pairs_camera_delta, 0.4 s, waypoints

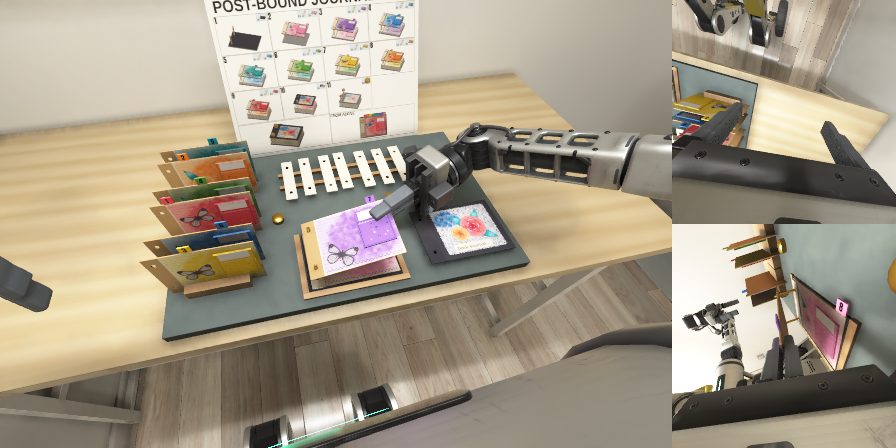R 69 -15 483, -82 55 -14, 22 53 82, 4. L -324 76 256, 0 58 81, -96 21 -15, 110. Base. Head -15 54. Camera 1252, 0 -58 -81

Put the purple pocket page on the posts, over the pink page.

R: position x=+0 y=+1 z=+3 rotation rx=+0.0 ry=+0.1 rz=-0.3 grip=-4 | L: position x=+0 y=+0 z=+0 | base forward=+0 left=+0 turn_left=+0.0 | head pan=+0.1 tilt=+0.0
